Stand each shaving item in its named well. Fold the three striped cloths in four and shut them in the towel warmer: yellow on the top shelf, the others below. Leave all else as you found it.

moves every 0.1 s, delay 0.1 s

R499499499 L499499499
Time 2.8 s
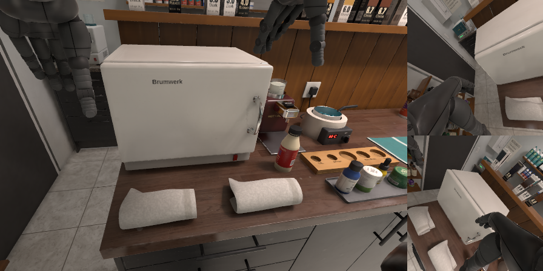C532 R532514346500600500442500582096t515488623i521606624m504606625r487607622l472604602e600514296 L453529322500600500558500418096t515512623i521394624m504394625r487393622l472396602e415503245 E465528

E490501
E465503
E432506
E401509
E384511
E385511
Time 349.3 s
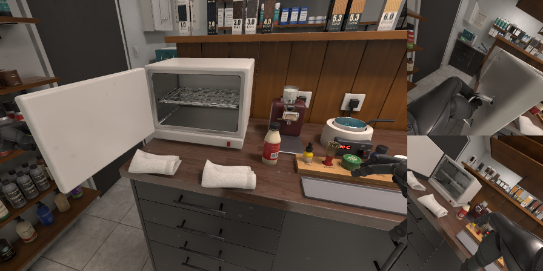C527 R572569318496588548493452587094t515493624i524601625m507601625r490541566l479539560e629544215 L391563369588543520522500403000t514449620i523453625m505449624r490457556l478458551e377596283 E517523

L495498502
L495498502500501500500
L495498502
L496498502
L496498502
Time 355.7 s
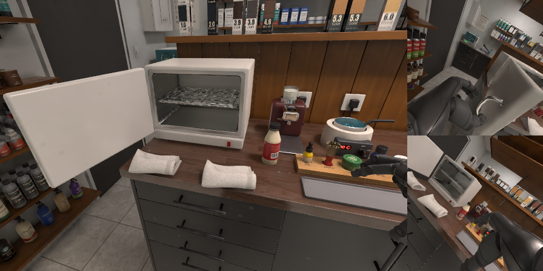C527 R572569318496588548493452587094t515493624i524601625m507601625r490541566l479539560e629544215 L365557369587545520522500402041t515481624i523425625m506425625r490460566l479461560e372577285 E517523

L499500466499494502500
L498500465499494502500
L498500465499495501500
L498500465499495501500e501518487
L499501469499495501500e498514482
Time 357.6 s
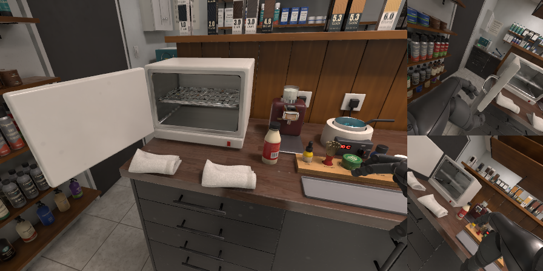C527 R572569318496588548493452587094t515493624i524601625m507601625r490541566l479539560e629544215 L362558339580548535540499408041t515481624i523425625m506425625r490460566l479461560e372596271 E517523

hold
B500498500
B502494500
B504487500
B505480500
B507472500
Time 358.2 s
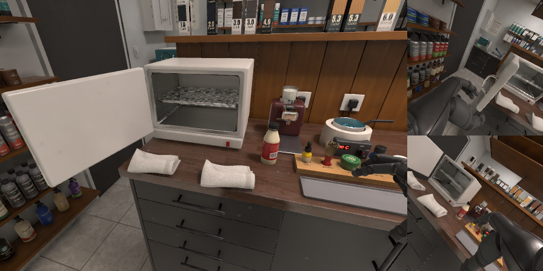C527 R572569317496588548492452587094t515493624i524601625m507601625r490541566l479539560e631544215 L363558339581548535540499408041t515481624i523425625m506425625r490460566l479461560e373596272 E517523

B509466500
B511459501
B512453501
B514448501
B515443500
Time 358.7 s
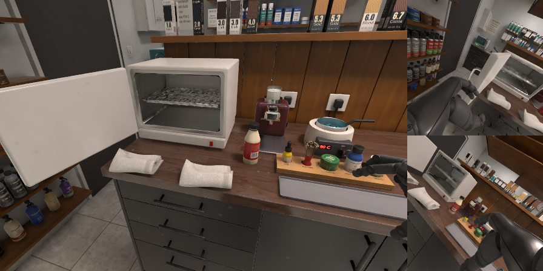C527 R572569317496588548493452587094t515493624i524601625m507601625r490541566l479539560e630544214 L363558339580548535540500408041t515481624i523425625m506425625r490460566l479461560e373596271 E517523

B516440500
B517436500
B518433501
B518430501
B519428501
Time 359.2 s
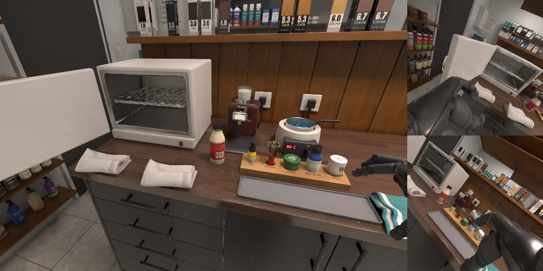C527 R572569317496588548493452587094t515493624i524601625m507601625r490541566l479539560e630544214 L362558339580548535540500408041t515481624i523425625m506425625r490460566l479461560e372596271 E517523

L502499500 B519428500
B519427500
B519428500
B519429501
B518431501
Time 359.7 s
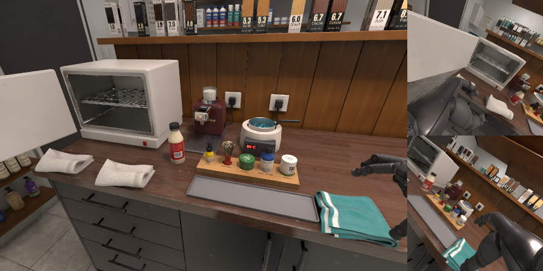C527 R572569318496588548493452587094t515493624i524601625m507601625r490541566l479539560e629544215 L362558339580548535540500408041t515481624i523425625m506425625r490460566l479461560e372596271 E517523

B517434501
B517436500
B516440500
B514446500
B513451501
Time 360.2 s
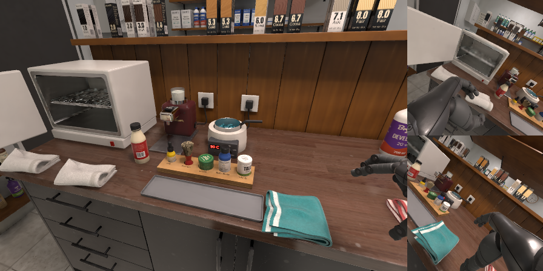C527 R572569318496588548493452587094t515493624i524601625m507601625r490541566l479539560e629544215 L362557339580548535540500408041t515481624i523425625m506425625r490460566l479461560e371596271 E517523

B512457501
B510462501
B508469500
B506475500
B505482500
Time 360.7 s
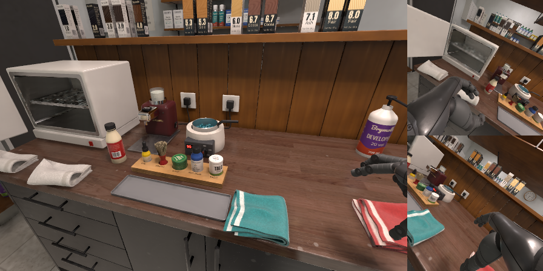C527 R572569318496588548493452587094t515493624i524601625m507601625r490541566l479539560e629544215 L362557339580549535540500408041t515481624i523425625m506425625r490460566l479461560e371596271 E517523

B503490500
hold
hold
hold
hold
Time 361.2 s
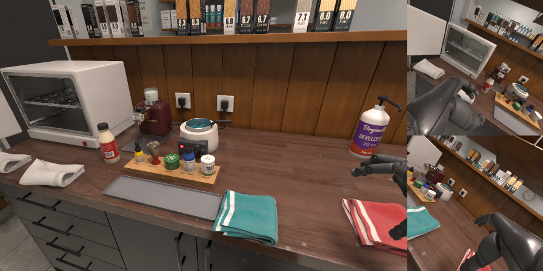C527 R572569318496588548493452587094t515493624i524601625m507601625r490541566l479539560e629544215 L362558339580548535540500408041t515481624i523425625m506425625r490460566l479461560e372596271 E517523

hold
E499500
E488511
E465533
E441555
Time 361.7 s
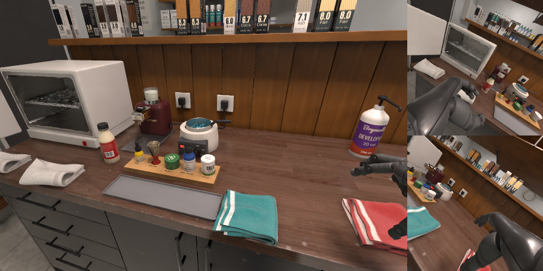C528 R571569318496588548492452587094t515493624i524601625m507601625r490541566l479539560e629544216 L361557338580548535541500409041t515481624i523425625m506425625r490460566l479461560e372596270 E517523

E431564
E444552
hold
hold
hold
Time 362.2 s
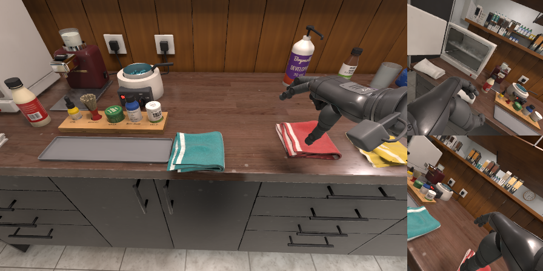C543 R544564337483588545468452582094t515493624i524601625m507601625r490541566l479539560e629539255 L337553298567548556564499423041t515481624i523425625m506425625r490460566l479461560e366591236 E501538

hold
hold
hold
L508500504501503502500t500499500i500501500m500501500e501502495
L517502507502506504500t500496500i500502500e502504492
L526504510502509505500t501488498i500506499m500505499r500500498l500500498e504508494
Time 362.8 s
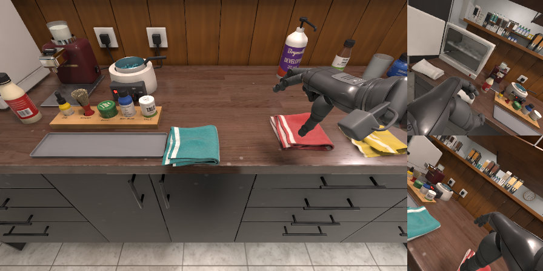C544 R543564338482588544467452581094t515493624i524601625m507601625r490541566l479539560e628539257 L338553297567549556563501423040t515481624i523425625m506425625r490460566l479461560e366591234 E500539

L531505512503511507500t500497500i500502500m500501500r499500500l500500499
L537506515504514508500t500503500i500499500r500500501l500500501
L540507517504516509500r500500501l500500501
L542507517504516509500
L542507517504516509500
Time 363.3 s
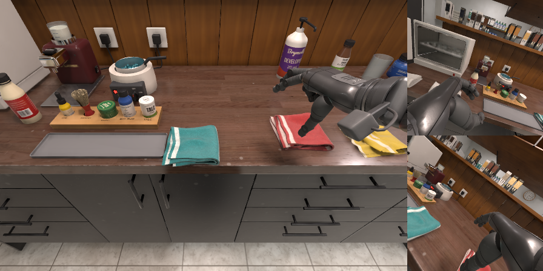C544 R543564338482588544467452581094t515493624i524601625m507601625r490541566l479539560e628539257 L355557303571556543544513411037t515479624i523427625m506427625r490460566l479461560e368596234 E500539

L543507517505516509500
L542507517505516509500
L542507517505516509500
L542507517504516509500
L542507517504515509500
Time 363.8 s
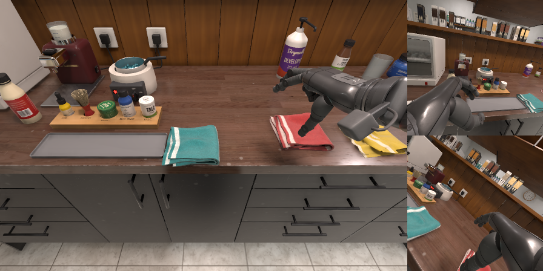C544 R543564338482588544467452581094t515493624i524601625m507601625r490541566l479539560e628539257 L376561311571565527514525404038t515480624i523427625m506427625r490460566l479461560e371600237 E500539

L542507516504515509500
L542507516505516509500
L543507516505516509500
L542507517504516509500
L542507517504515509500
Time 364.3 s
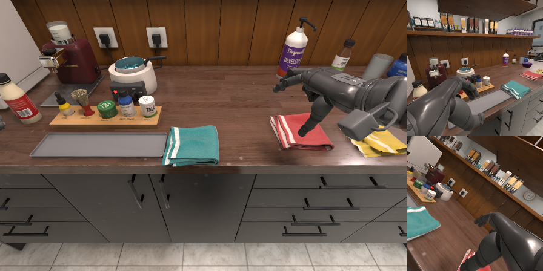C544 R543564338482588544467452581094t515493624i524601625m507601625r490541566l479539560e628539257 L397566318566574513482532407038t515480624i523427625m506427625r490460566l479461560e371599242 E500539

L542507517505515509500
L542507516505515509500
L543507516505516509500
L543507516505515509500
L543507516505515509500
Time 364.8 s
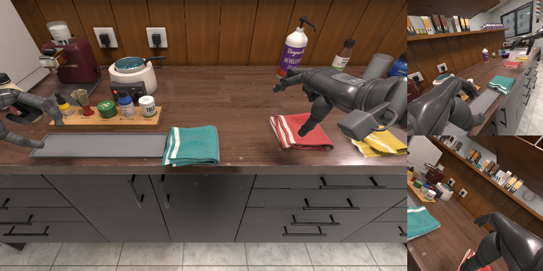C544 R543564338482588544467452581094t515493624i524601625m507601625r490541566l479539560e628539257 L418570326554584502452533419038t515480624i523427625m506427625r490460566l479461560e369593251 E500539

L542507516504515509500
L543507517504516509500
L543507517505516509500
L543507516505515509500
L543507515505515509500
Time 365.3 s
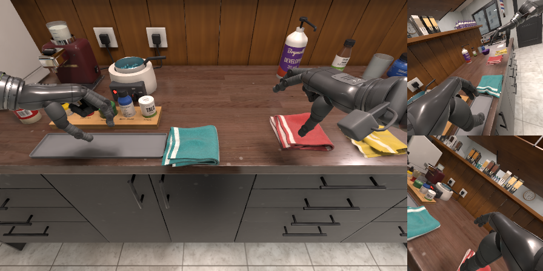C544 R543564338482588544467452581094t515493624i524601625m507601625r490541566l479539560e628539257 L439575334539592495427528438038t515480624i523427625m506427625r490460566l479461560e375590270 E500539

L543507515505515509500
L543507514505516509500
L542507514505515509500
L542507514505515509500
L542507514504515509500
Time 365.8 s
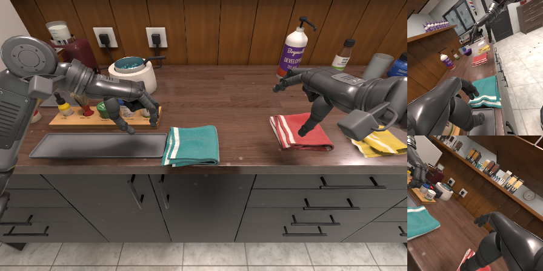C544 R543564338482588544467452581094t515493624i524601625m507601625r490541566l479539560e628539257 L461579342522597494409519463038t515480624i523427625m506427625r490460566l479461560e391588290 E500539

L542507514504516509500
L542508514505516509500
L542509513505515508500
L538517511505514507500
L532526509504512506500
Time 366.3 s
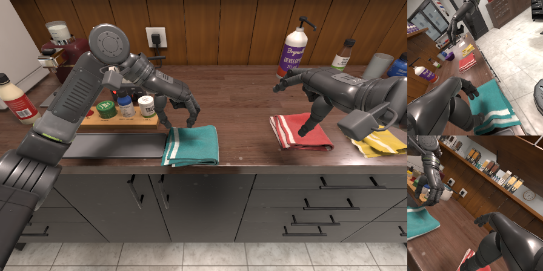C544 R542564338482588544467452581094t515493624i524601625m507601625r490541566l479539560e628539257 L482585350505600497401505491038t515480624i523427625m506427625r490460566l479461560e410582304 E500539

L519533506503507504500
L508533502
L500527500
L499518499500500499500
L499509499
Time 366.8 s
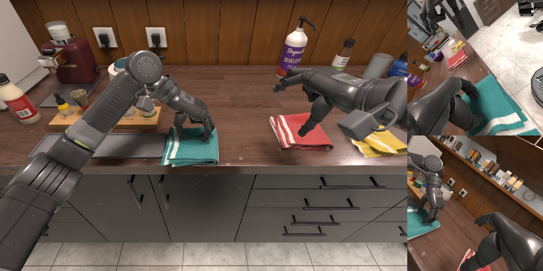C544 R542564338482588544467452581094t515493624i524601625m507601625r490541566l479539560e628539257 L489600352500600500400500500038t515480624i523427625m506427625r490460566l479461560e418586306 E500539

hold
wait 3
L499500499
L499501499m501500501
L499502499
Lt500500501i501500501
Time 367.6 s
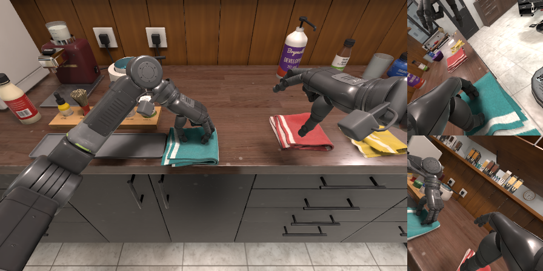C544 R542564338482588544467452581094t515493624i524601625m507601625r490541566l479539560e628539257 L489601352501600500400501500038t515480624i523427625m506427625r490460566l479461560e418587305 E500539

L499502499
Lm500499500
hold
L499503499
Li500499499
Lt500500499m499498500
hold
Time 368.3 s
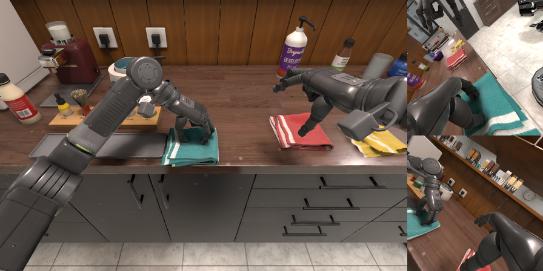C544 R542564338482588544467452581094t515493624i524601625m507601625r490541566l479539560e628539257 L489602352501600500400501500037t515480625i524427626m507427625r490460566l479461560e418588305 E500539

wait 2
Lm500499501
Lt500496500i500501500m500501500
Lt501490499i499504500m500504500r500500498l500500498
Lt501485497i499507499m500506498r500500497l501500497
Lt501489498m500505499r500500497
L499503499t500495500i500504500r500500497l501499497
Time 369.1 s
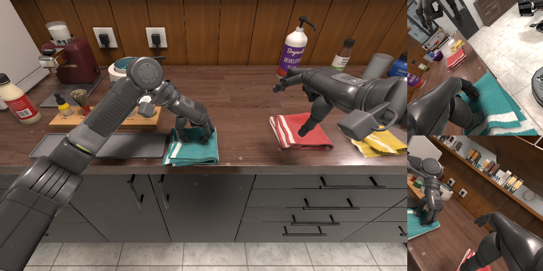C544 R542564338482588544467452581094t515493624i524601625m507601625r490541566l479539560e628539257 L489602352501600500400501500028t516473623i523430625m506430624r490460564l479461558e418588305 E500539

Lt500501501i500501501m500501501r500500497
Lr500500497l500500498
Lt500498500i500503500m500503500r500499498l500500498
Lt501487496i500508498m500508498l500500499
L498503499t502475491i499514496m500514496l500499499
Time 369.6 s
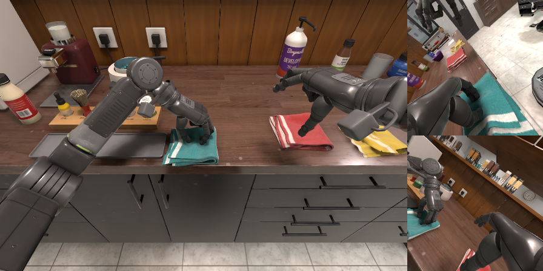C544 R542564338482588544467452581094t515493624i524601625m507601625r490541566l479539560e627539257 L489602352501600500400501500022t516470623i523432625m506432624r490460560l479460554e418588305 E500539

Lt503471487i498517494m499516494r499499498l500499499
Lt503476489i498515495l500499498
L498503499t502477489m499513495r500499498
Lt502477489i498513496r500499498
Lt502476489i498514496m500512496
Li498515495m500513495r500499499l500499499
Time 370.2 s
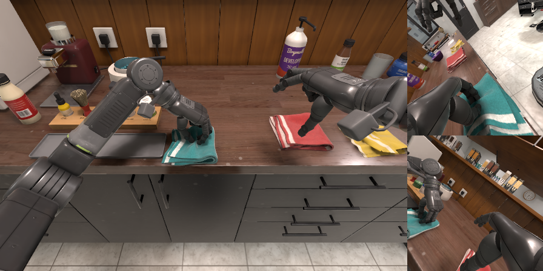C544 R542564338482588544467452581094t515493624i524601625m507601625r490541566l479539560e627539257 L489602352501600500400501500006t517460621i523439624m505440623r490458557l478459552e417588305 E500539

L498504499t502475488m500514495
L498504499t502474488i498516495
hold
Lt502473487i498516494m499514494
Lt503472486i498517493m499515493
L498503499
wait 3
L498500499
L498495499
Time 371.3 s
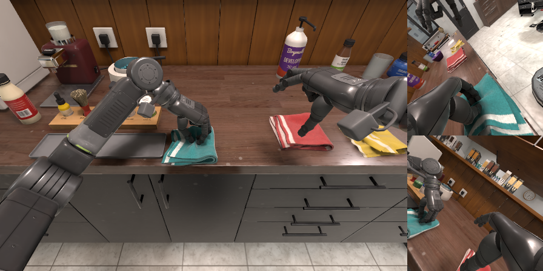C544 R542564338482588544467452581094t515493624i524601625m507601625r490541566l479539560e627539257 L489602352501600500400501500004t517460622i523441625m505442624r490457556l478458551e417588305 E500539

L498488500
L498482500
L499477499t502471486
L499477498
L499477499i497516494m500513494
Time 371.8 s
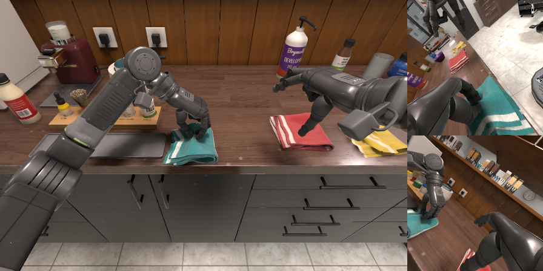C544 R542564338482588544467452581094t515493624i524601625m507601625r490541566l479539560e628539256 L489596352501600500400501500003t517460623i523442625m505444623r490457556l478458551e418584306 E500539

L499478500500500501500i497517494m500514494
L499480500t503471485i497517493
L499483499t503470484i497518493m500514493
L499488499t503469484m500514493
L498491499
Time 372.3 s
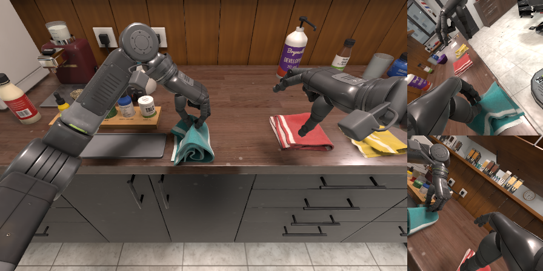C544 R542564338482588544467452581094t515493624i524601625m507601625r490541566l479539560e627539256 L489586352500600500400500500002t517461623i522442625m506445624r490457556l478458551e420578309 E500539

hold
L499497499i498518492
Lt502468483
hold
hold
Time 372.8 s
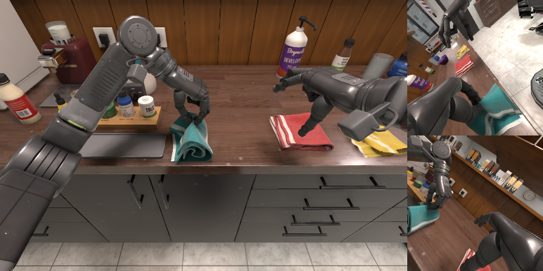C544 R542564338482588544467452581094t515493624i524601625m507601625r490541566l479539560e628539256 L488584352499600500400499500002t518461623i522443625m509446624r490457556l478458551e420577309 E500539

hold
L499499498m496513493
L497499497
Lm498514493
L497499498t503468484
Lm504511494
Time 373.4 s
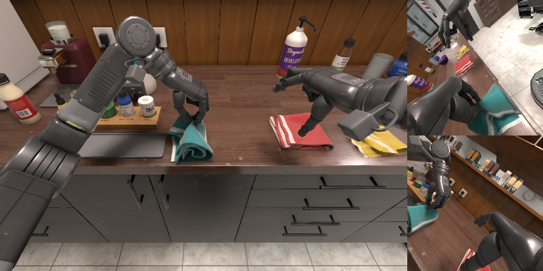C544 R542564338482588544467452581094t515493624i524601625m507601625r490541566l479539560e628539257 L488584352500600500400500500001t516461623i521443625m501448623r490457556l478458551e420577309 E500539

hold
hold
Lt502467483m498512493
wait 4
L499497499500500501500
L499495499500500502500
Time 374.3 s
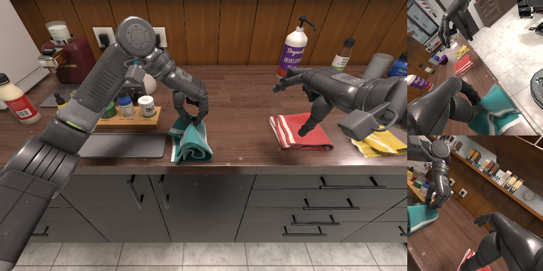C544 R542564338482588544467452581094t515493624i524601625m507601625r490541566l479539560e628539256 L488584352500600500400500500001t518461624i522443625m508448623r490457556l478458551e419577309 E500539

L498492499500500503500
L498490499500500504500
L498489499501500505500
L497489499501500505500
L495492499500500505500
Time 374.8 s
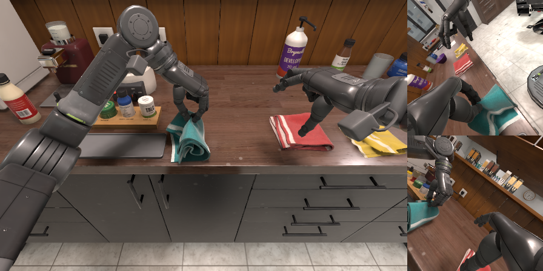C544 R542564338482588544467452581094t515493624i524601625m507601625r490541566l479539560e628539256 L487580352494600500400494500001t518461624i522443625m508448623r490457556l478458551e421573310 E500539

L493495499500500505500
L491498499500500506500
L490498499500500506500e494489500
L490499498500500505500i498518492e492488500
L490499498500500505500e493489500
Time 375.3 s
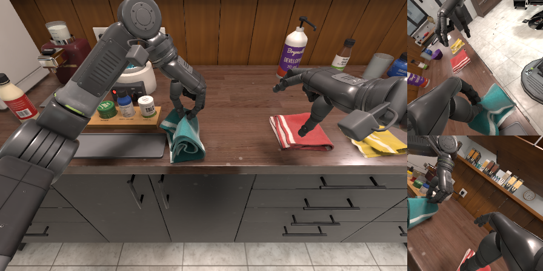C544 R542564338482588544467452581094t515493624i524601625m507601625r490541566l479539560e627539256 L484579352484599500401484500001t518461624i522443625m508448623r490457556l478458551e421568311 E500539

L492500498500500505500e495491500
L493500499500500504500e495491500
L495499499500500503500e495491499
L496499499e496493499
L497499499e497496499
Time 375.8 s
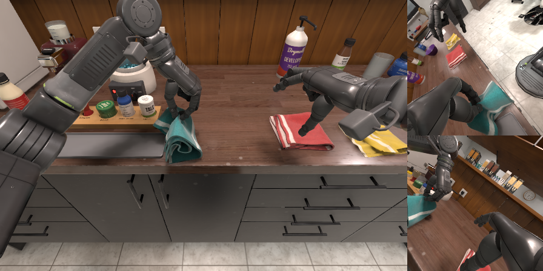C544 R542564338482588544467452581094t515493624i524601625m507601625r490541566l479539560e628539256 L480579351476597500403476500001t518461624i521443625m508448623r490457556l478458551e418563311 E500539

hold
hold
hold
hold
hold
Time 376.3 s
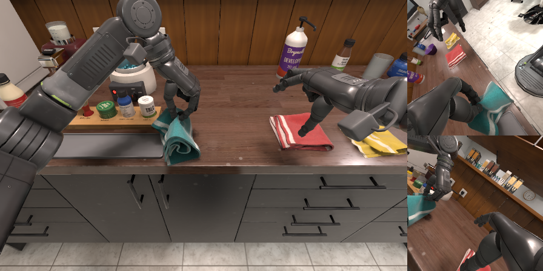C544 R542564338482588544467452581094t515493624i524601625m507601625r490541566l479539560e628539256 L479579352476597500403476500001t518461624i521443625m508448623r490457556l478458551e417562311 E500539

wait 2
L502500500
L504501501
L507503503
L509504504
L510506504501500500500
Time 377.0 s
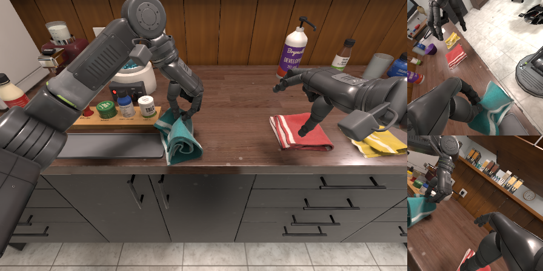C544 R542564338482588544467452581094t515493624i524601625m507601625r490541566l479539560e628539257 L482580353476597500403476500001t518461624i521443625m508448623r490457556l478458551e418563311 E500539

L510507504
L510509503501500499500
L509510502500500498500
L508511502500500497500
L508511502500500497500
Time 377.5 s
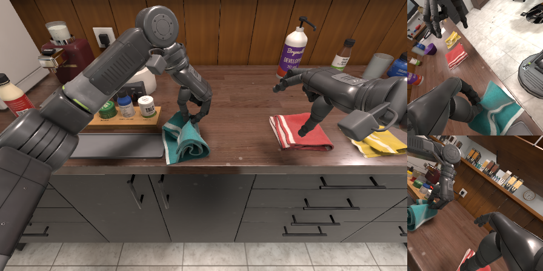C544 R542564338482588544467452581094t515493624i524601625m507601625r490541566l479539560e627539257 L487585355477597500403477500001t518461624i521443625m508448623r490457556l478458551e422564312 E500539

L508511502500500497500
L509510502500500497500
L509509501501500496500
L510509501501500495500
L510510500500500495500
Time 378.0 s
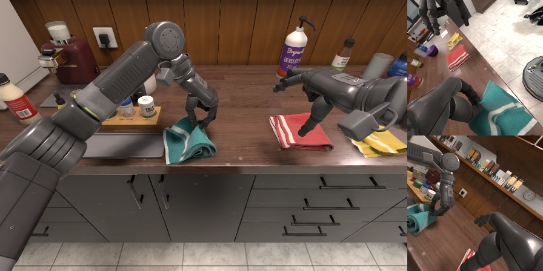C544 R542564338482588544467452581094t515493624i524601625m507601625r490541566l479539560e627539257 L492591356483599500401483500001t518461624i521443625m508448623r490457556l478458551e424568312 E500539

L511509500500500495500
L510510500500500495500
L510509500500500495500
L508508500500500495500
L507506500500500496500
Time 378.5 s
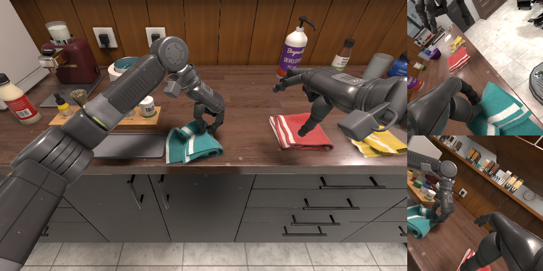C544 R542564338482588544467452581094t515493624i524601625m507601625r490541566l479539560e627539257 L498596357491600500400491500001t518461624i521443625m508448623r490457556l478458551e426573311 E500539

L505504500
L504503500500500498500
hold
hold
hold
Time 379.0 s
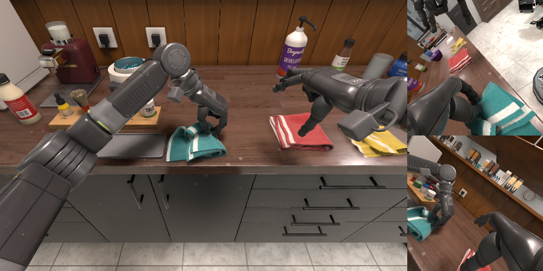C544 R542564338482588544467452581094t515493624i524601625m507601625r490541566l479539560e627539257 L501598357495600500400495500001t518461624i521443625m508448623r490457556l478458551e427576311 E500539

L498496498501500501500
L497492499
L496487499500500502500
L495485499500499503500
L495481499500500503500
L494480499500500504500
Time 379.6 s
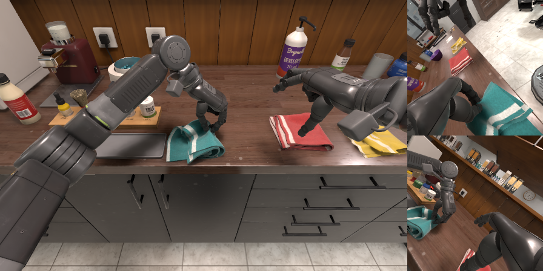C544 R542564338482588544467452581094t515493624i524601625m507601625r490541566l479539560e627539257 L500594357492600500400492500001t518461624i521443625m508448623r490457556l478458551e427573312 E500539

L494480499500500504500
L493480499501500505500
L491481499501500505500
L488482498500500506500e499482502
L486484498500500506500e495479501
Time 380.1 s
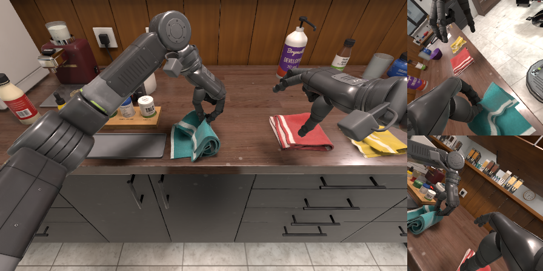C544 R542564338482588544467452581094t515493624i524601625m507601625r490541566l479539560e627539257 L496585357484599501401484500001t518461624i521443625m508448623r490457556l478458551e429565313 E500539

L484485499500499506500e494477501
L483489498500499506500e492483499
L482494498500500505500m497512494
L483498498500500504500
L485499499500500503500
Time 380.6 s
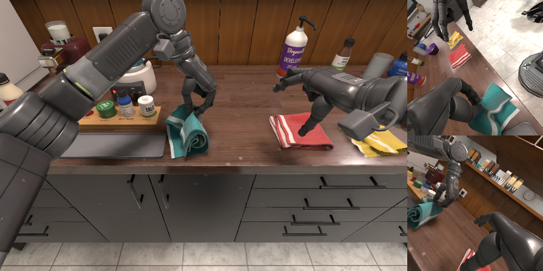C544 R542564338482588544467452581094t515493624i524601625m507601625r490541566l479539560e627539257 L488579357474597501403474499000t518461624i520443625m508448623r490457556l478458551e425557313 E500539

L489500499500500502500
L492499499
L496499498500500501500
hold
L499499499
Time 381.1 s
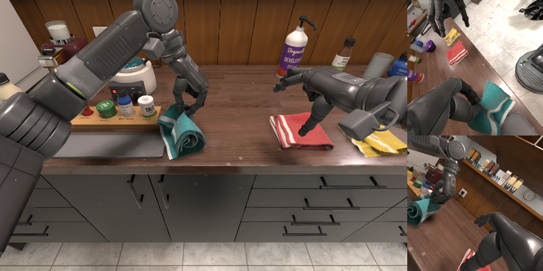C544 R542564338482588544467452581094t515493624i524601625m507601625r490541566l479539560e628539256 L483579357471596500404471499000t518461624i520443625m507449623r490457556l478458551e423557312 E500539

hold
hold
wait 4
L498501499
L496503499500500501500
L495506499500500502500
